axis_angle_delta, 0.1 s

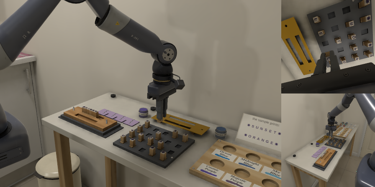R 569 -238 83, 1 -1 -100, -99 -13 -1, 13. Camera -95 -801 493, 66 66 -36, 71 -70 1

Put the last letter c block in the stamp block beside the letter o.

position: -2.1 4.3 0.8; rotation: 0.57 0.82 0.10 0.2; gripper: 0.7
